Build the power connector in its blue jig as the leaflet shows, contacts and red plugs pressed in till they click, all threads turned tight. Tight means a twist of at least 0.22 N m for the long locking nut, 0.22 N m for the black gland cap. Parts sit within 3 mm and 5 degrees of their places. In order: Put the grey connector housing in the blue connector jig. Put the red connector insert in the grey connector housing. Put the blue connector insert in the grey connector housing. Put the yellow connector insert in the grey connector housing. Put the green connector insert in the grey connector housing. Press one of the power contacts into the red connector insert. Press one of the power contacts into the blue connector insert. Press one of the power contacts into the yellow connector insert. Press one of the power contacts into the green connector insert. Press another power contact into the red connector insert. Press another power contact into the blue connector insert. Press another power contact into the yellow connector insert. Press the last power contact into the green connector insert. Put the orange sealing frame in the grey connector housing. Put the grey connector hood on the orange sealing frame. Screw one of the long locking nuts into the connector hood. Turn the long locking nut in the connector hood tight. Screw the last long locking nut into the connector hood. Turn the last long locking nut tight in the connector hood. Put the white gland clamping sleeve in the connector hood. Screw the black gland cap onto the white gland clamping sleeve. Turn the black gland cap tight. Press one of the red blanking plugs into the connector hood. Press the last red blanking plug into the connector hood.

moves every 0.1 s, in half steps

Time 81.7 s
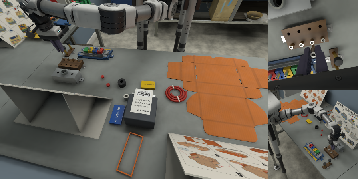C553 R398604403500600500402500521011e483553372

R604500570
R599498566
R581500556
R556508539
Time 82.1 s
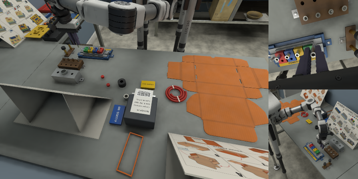C553 R416604417500600499402500521011e492550366

R534516525
R516524512
R504528504
R500520500
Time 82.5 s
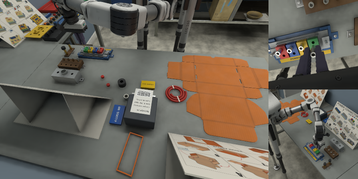C553 R421608420500600500402500521011e493552365

R500508500
hold
hold
R500510500
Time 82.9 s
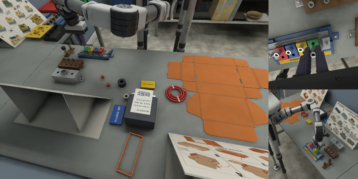C553 R421609420500600500402500521011e493552365

R500520500
R500524500
R500520500
R500512500
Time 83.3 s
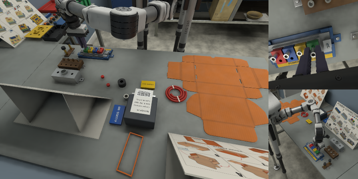C553 R421614420500600500402500521011e493554365

hold
hold
hold
R500514500
R500526500
